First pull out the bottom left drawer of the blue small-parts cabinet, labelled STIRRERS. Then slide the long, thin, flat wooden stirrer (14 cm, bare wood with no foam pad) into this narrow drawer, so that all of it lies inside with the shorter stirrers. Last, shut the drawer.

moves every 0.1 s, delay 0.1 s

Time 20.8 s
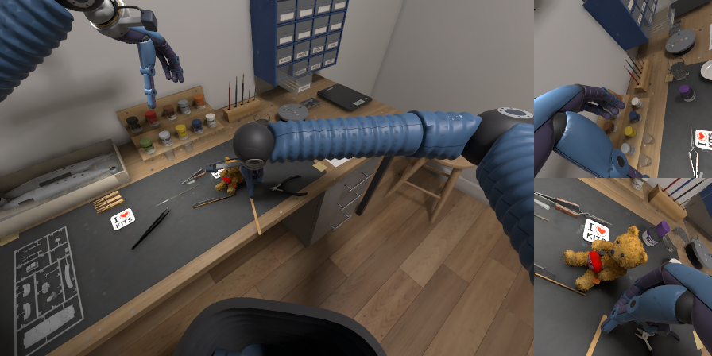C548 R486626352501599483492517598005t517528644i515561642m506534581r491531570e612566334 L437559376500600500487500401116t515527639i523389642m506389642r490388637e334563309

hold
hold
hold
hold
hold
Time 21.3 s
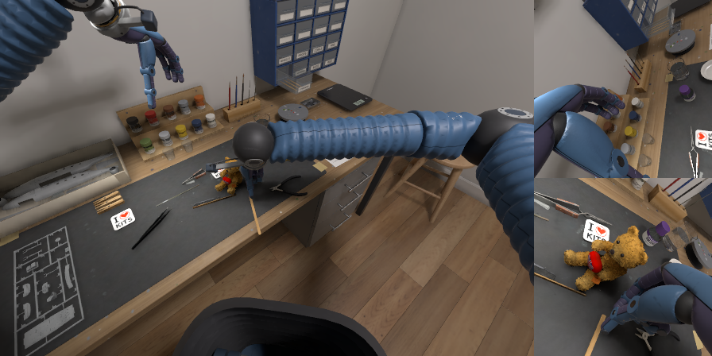C548 R486626352501599483492517598005t517528644i515561642m506534581r491531570e612566334 L437559376500600500487500401116t515527639i523389642m506389642r490388637e334563309

hold
hold
hold
hold
hold
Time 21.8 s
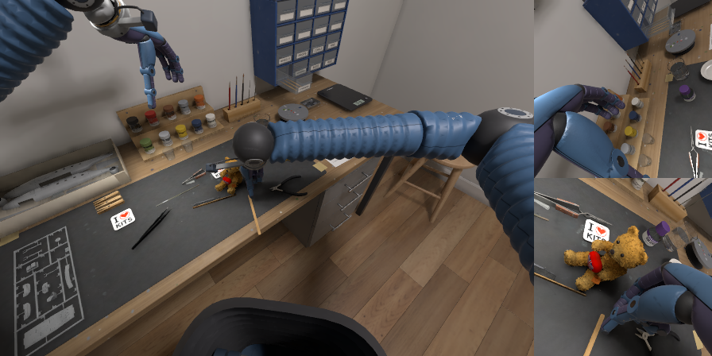C548 R486626352501599483492517598005t517528644i515561642m506534581r491531570e612566334 L437559376500600500487500401116t515527639i523389642m506389642r490388637e334563309

hold
hold
hold
hold
hold
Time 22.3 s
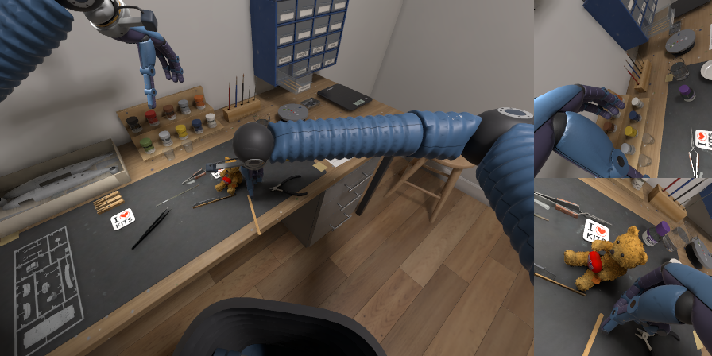C548 R486626352501599483492517598005t517528644i515561642m506534581r491531570e612566334 L437559376500600500487500401116t515527639i523389642m506389642r490388637e334563309

hold
hold
hold
hold
hold
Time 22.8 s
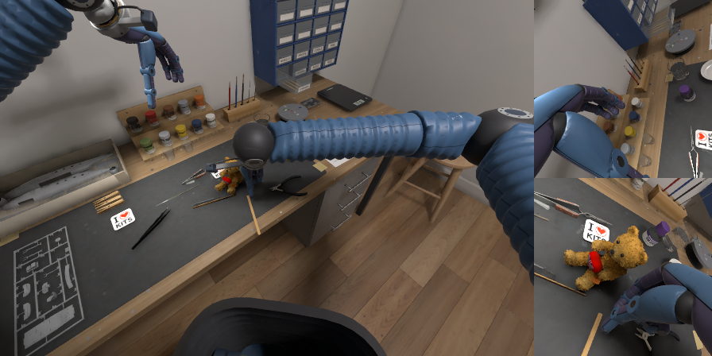C548 R486626352501599483492517598005t517528644i515561642m506534581r491531570e612566334 L437559376500600500487500401116t515527639i523389642m506389642r490388637e334563309

hold
hold
hold
hold
hold
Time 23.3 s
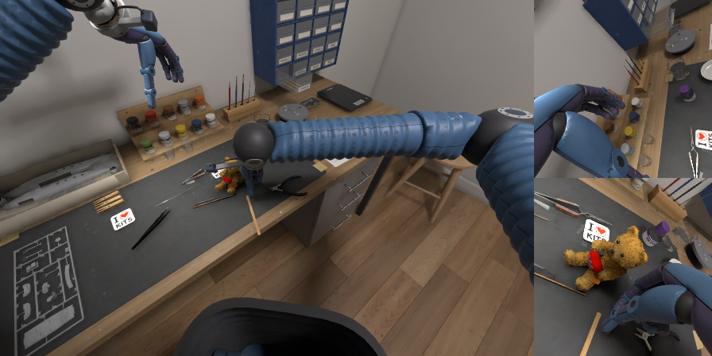C548 R486626352501599483492517598005t517528644i515561642m506534581r491531570e612566334 L437559376500600500487500401116t515527639i523389642m506389642r490388637e334563309

R500499498500499500500
R500500496500498500500
R499500496500497500500
R500500496500497500500
R501500494500497500500
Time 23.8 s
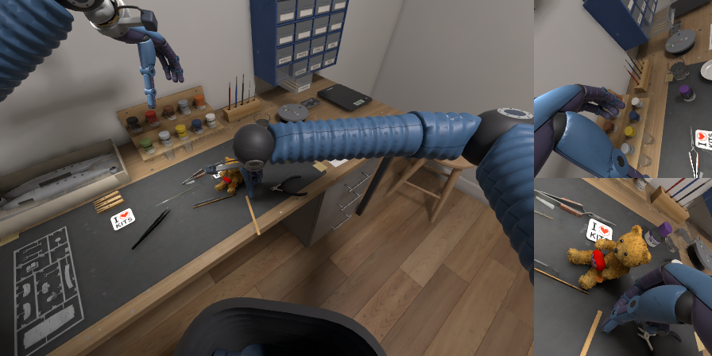C548 R485627351502598483489517598005t517528644i515561642m506534581r491531570e612567334 L437559376500600500487500401116t515527639i523389642m506389642r490388637e334563309

R502500492
R502500489
R503500486
R504500485
R504499484
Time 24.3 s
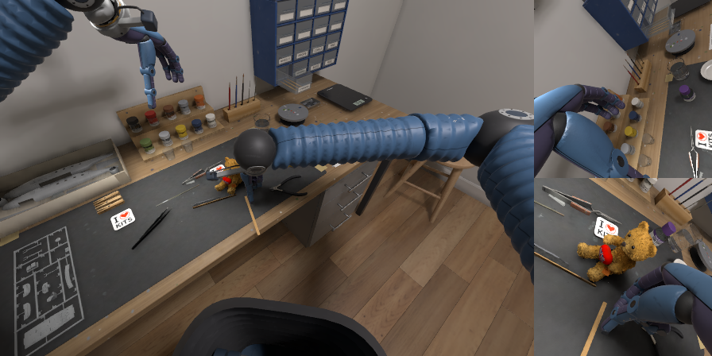C548 R486627347502599483487517598005t517528644i515561642m506534581r491531570e613567334 L437559376500600500487500401116t515527639i523389642m506389642r490388637e334563309

R503499485
R503499487
R502493494
R500488502
R499490504
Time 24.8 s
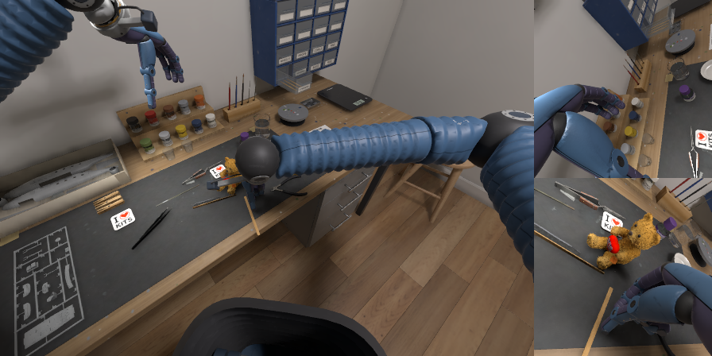C548 R488627341502599483487517598005t517528644i515561642m506534581r491531570e614567333 L437559376500600500487500401116t515527639i523389642m506389642r490388637e334563309

R500495501
hold
hold
hold
hold
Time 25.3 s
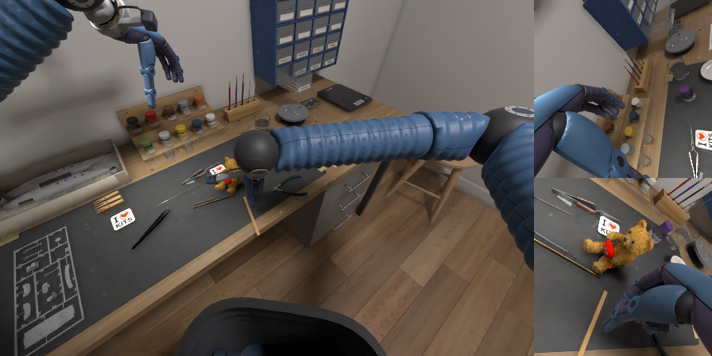C548 R487624342502598483487517598005t517528644i515561642m506534581r491531570e614565334 L437559376500600500487500401116t515527639i523389642m506389642r490388637e334563309

hold
hold
hold
hold
hold
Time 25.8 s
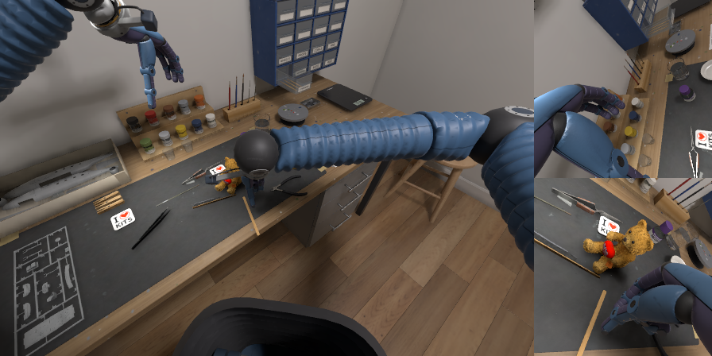C548 R487624342502598483487517598005t517528644i515561642m506534581r491531570e614565334 L437559376500600500487500401116t515527639i523389642m506389642r490388637e334563309

hold
hold
hold
hold
hold
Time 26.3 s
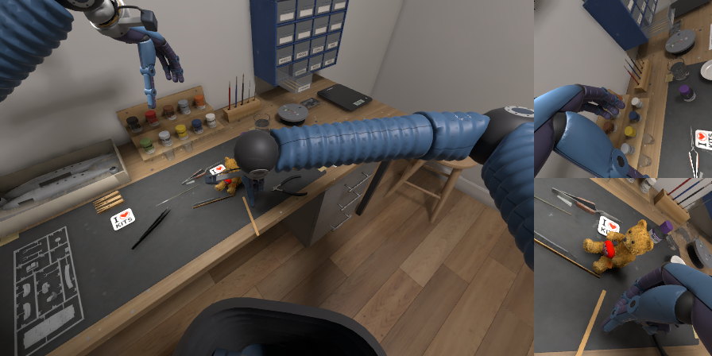C548 R487624342502598483487517598005t517528644i515561642m506534581r491531570e614565334 L437559376500600500487500401116t515527639i523389642m506389642r490388637e334563309

hold
hold
hold
hold
hold
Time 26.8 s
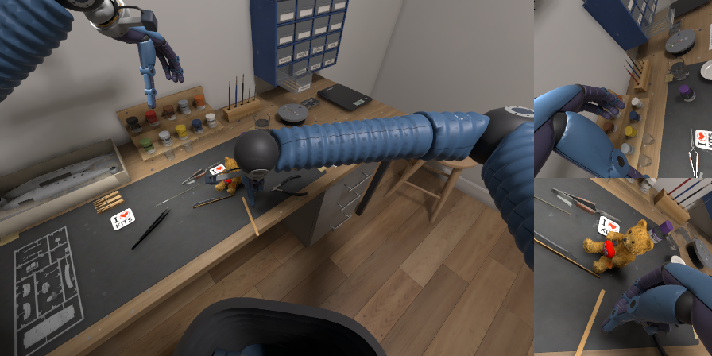C548 R487624342502598483487517598005t517528644i515561642m506534581r491531570e614565334 L437559376500600500487500401116t515527639i523389642m506389642r490388637e334563309

hold
hold
hold
hold
hold
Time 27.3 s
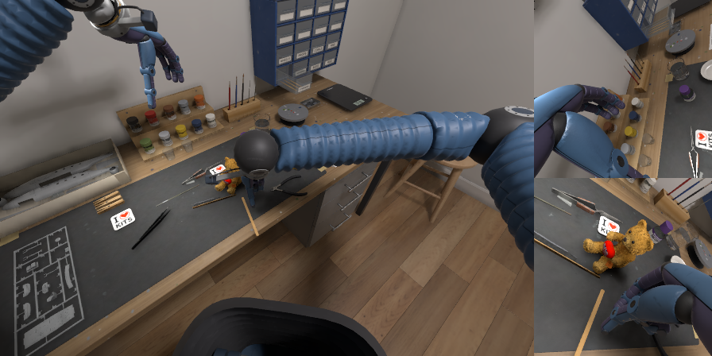C548 R487624342502598483487517598005t517528644i515561642m506534581r491531570e614565334 L437559376500600500487500401116t515527639i523389642m506389642r490388637e334563309

hold
hold
hold
hold
hold
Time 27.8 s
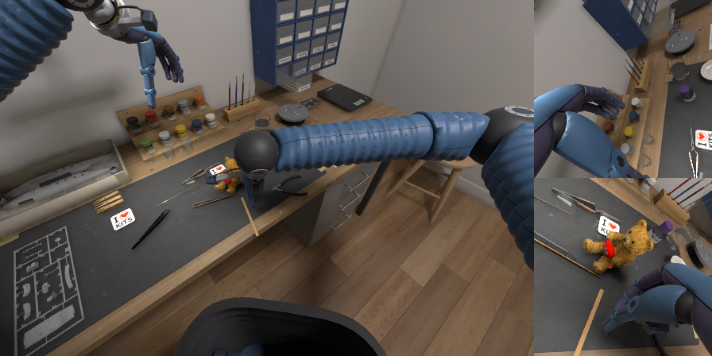C548 R487624342502598483487517598005t517528644i515561642m506534581r491531570e614565334 L437559376500600500487500401116t515527639i523389642m506389642r490388637e334563309

hold
hold
hold
hold
hold
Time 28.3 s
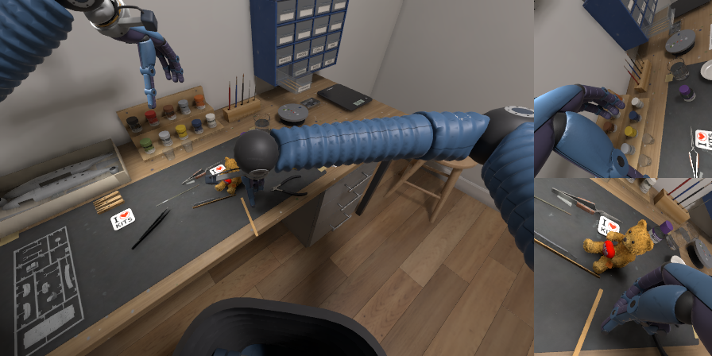C548 R487624342502598483487517598005t517528644i515561642m506534581r491531570e614565334 L437559376500600500487500401116t515527639i523389642m506389642r490388637e334563309

hold
hold
hold
Rt498494499
hold
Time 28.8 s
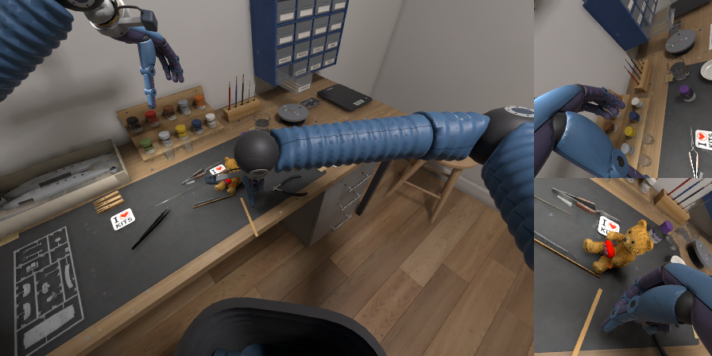C548 R487624342502598483487517598005t517528644i515561642m506534581r491531570e614565334 L437559376500600500487500401116t515527639i523389642m506389642r490388637e334563309

hold
hold
hold
hold
hold
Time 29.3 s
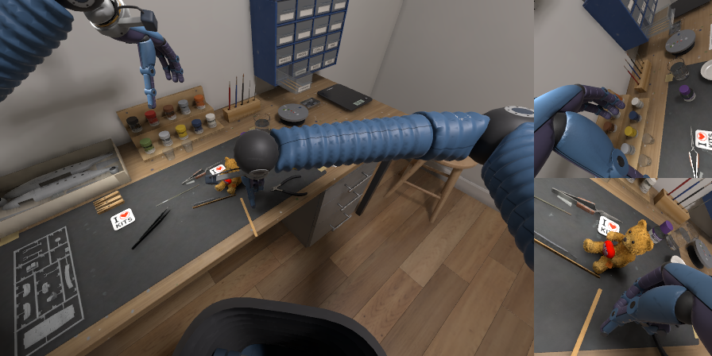C548 R487624342502598483487517598007t517526644i515561642m506534582r491531570e614565334 L437559376500600500487500401116t515527639i523389642m506389642r490388637e334563309

hold
hold
Rt499496498
hold
hold
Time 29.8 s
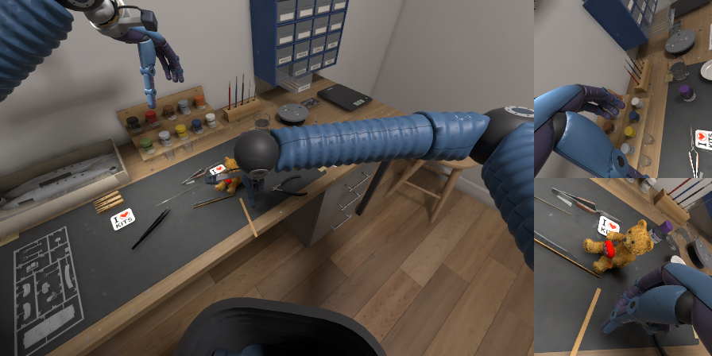C548 R487624342502598483487517598007t517526644i515561642m506534582r491531570e614565334 L437559376500600500487500401116t515527639i523389642m506389642r490388637e334563309

hold
hold
hold
hold
hold
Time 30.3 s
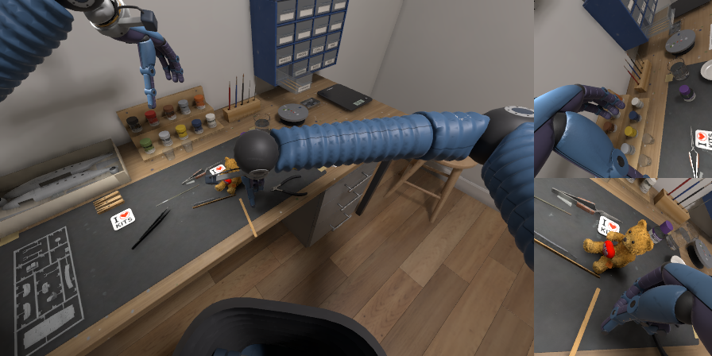C548 R487624342502598483487517598005t517528644i515561642m506534582r491531570e614565334 L437559376500600500487500401116t515527639i523389642m506389642r490388637e334563309

hold
hold
hold
hold
hold
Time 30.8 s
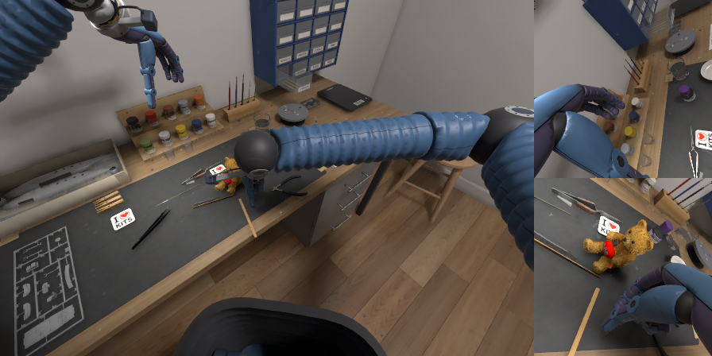C548 R487624342502598483487517598005t517528644i515561642m506534582r491531570e614565334 L437559376500600500487500401116t515527639i523389642m506389642r490388637e334563309

hold
hold
hold
hold
hold
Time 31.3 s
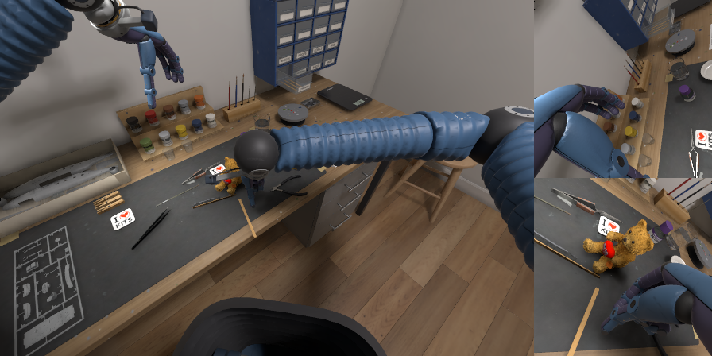C548 R487624342502598483487517598005t517528644i515561642m506534582r491531570e614565334 L437559376500600500487500401116t515527639i523389642m506389642r490388637e334563309

hold
hold
hold
hold
hold
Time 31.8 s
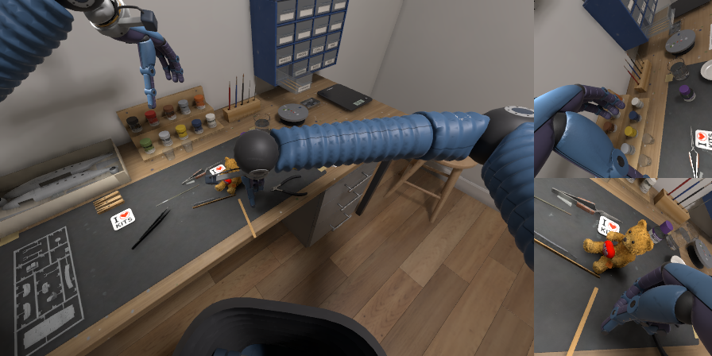C548 R487624342502598483487517598005t517528644i515561642m506534582r491531570e614565334 L437559376500600500487500401116t515527639i523389642m506389642r490388637e334563309

hold
hold
hold
hold
hold
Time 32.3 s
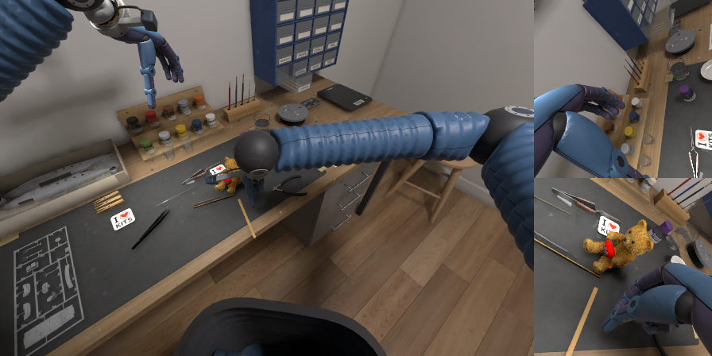C548 R487624342502598483487517598005t517528644i515561642m506534582r491531570e614565334 L437559376500600500487500401116t515527639i523389642m506389642r490388637e334563309

hold
hold
hold
hold
hold
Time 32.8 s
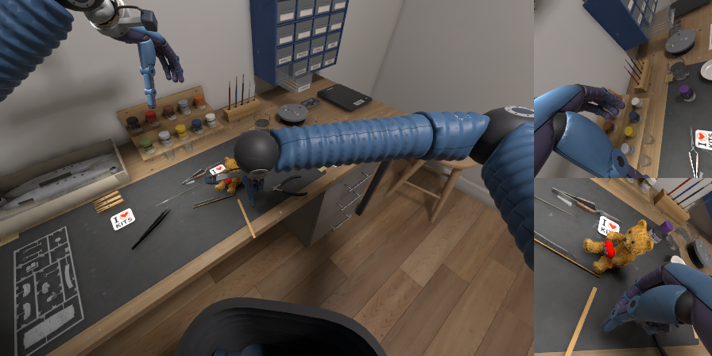C548 R487624342502598483487517598005t517528644i515561642m506534582r491531570e614565334 L437559376500600500487500401116t515527639i523389642m506389642r490388637e334563309

hold
hold
hold
hold
hold
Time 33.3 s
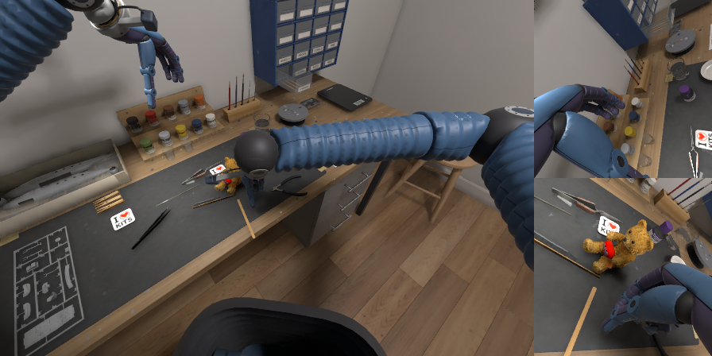C548 R487624342502598483487517598005t517528644i515561642m506534582r491531570e614565334 L437559376500600500487500401116t515527639i523389642m506389642r490388637e334563309

hold
hold
hold
hold
hold
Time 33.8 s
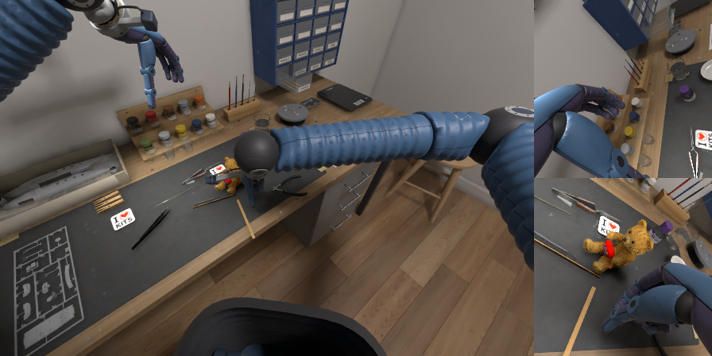C548 R487624342502598483487517598005t517528644i515561642m506534582r491531570e614565334 L437559376500600500487500401116t515527639i523389642m506389642r490388637e334563309

hold
hold
hold
hold
hold
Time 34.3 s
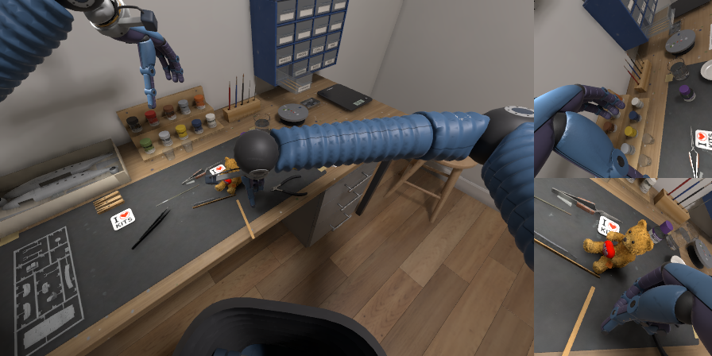C548 R487624342502598483487517598005t517528644i515561642m506534582r491531570e614565334 L437559376500600500487500401116t515527639i523389642m506389642r490388637e334563309

hold
hold
hold
hold
hold
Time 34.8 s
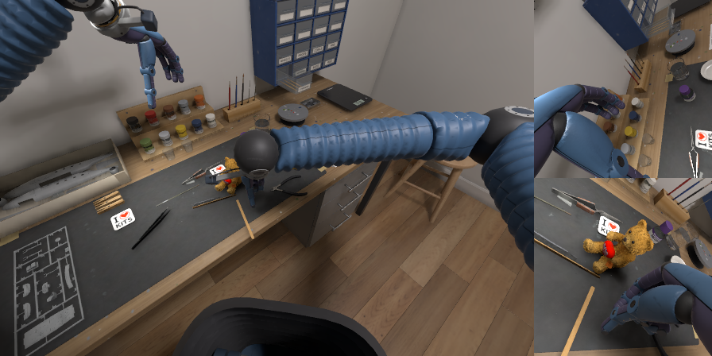C548 R487624342502598483487517598005t517528644i515561642m506534582r491531570e614565334 L437559376500600500487500401116t515527639i523389642m506389642r490388637e334563309

hold
hold
hold
hold
hold
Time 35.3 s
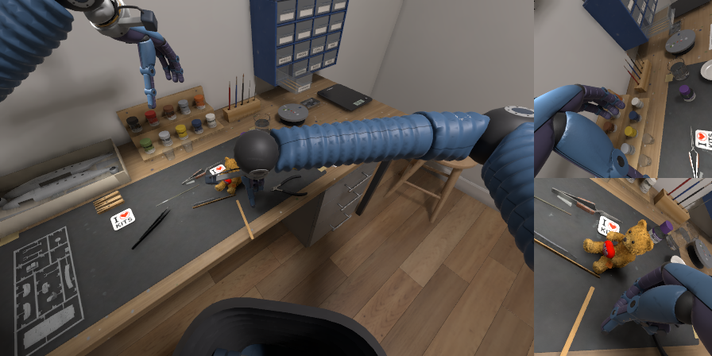C548 R487624342502598483487517598005t517528644i515561642m506534582r491531570e614565334 L437559376500600500487500401116t515527639i523389642m506389642r490388637e334563309

hold
hold
hold
hold
hold
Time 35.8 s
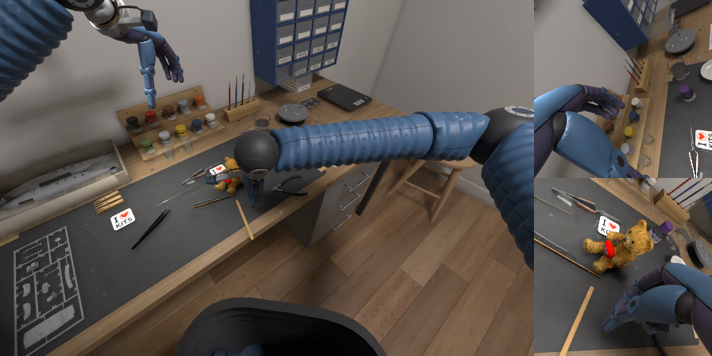C548 R487624342502598483487517598005t517528644i515561642m506534582r491531570e614565334 L437559376500600500487500401116t515527639i523389642m506389642r490388637e334563309

hold
R500499496500496500500
R499498493500491500500
R498498491500486500500
R497498488500483500500
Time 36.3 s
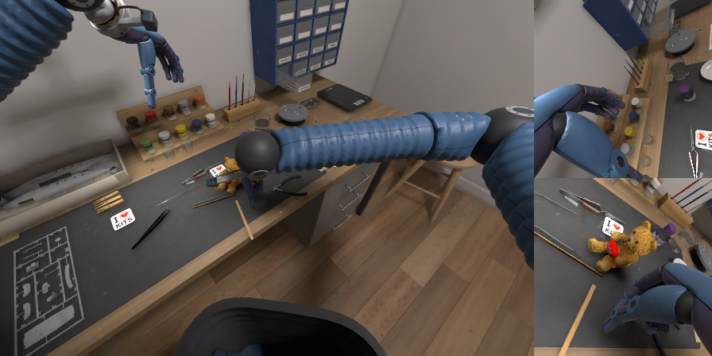C548 R487624341503598483481518597005t517528644i515561642m506534582r491531570e614565333 L437559376500600500487500401116t515527639i523389642m506389642r490388637e334563309

R497498487500481500500
R497497487500481500500
R497497487500481500500
R497498487500481501500
R496499488500481501500
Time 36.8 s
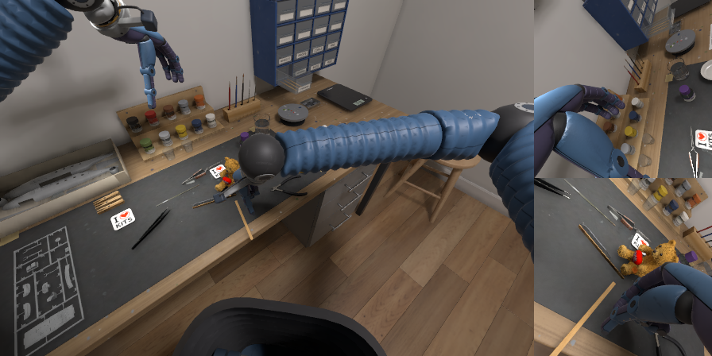C548 R485624335510598485450518585005t517528644i515561642m506534582r491531570e616563333 L437559376500600500487500401116t515527639i523389642m506389642r490388637e334563309

R495500488500481500500
R494500489500480500500
R494501489500480500500
R494501490500481500500
R495501490499482501500
